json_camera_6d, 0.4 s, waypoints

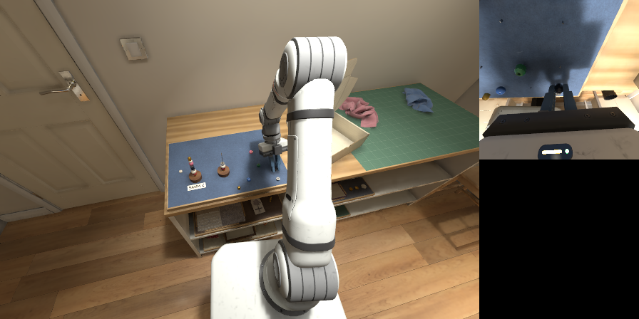R 153 38 784, 17 92 36, 94 -26 21, 14. Camera 1456, 0 -64 -77
{"arm": {"position": [0.153, 0.038, 0.784], "rotation": [-0.289, -0.307, 0.907, 0.942, -0.261, 0.212], "gripper": 0.014}}

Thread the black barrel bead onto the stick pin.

{"arm": {"position": [0.109, 0.007, 0.750], "rotation": [-0.289, -0.307, 0.907, 0.942, -0.262, 0.212], "gripper": 0.009}}
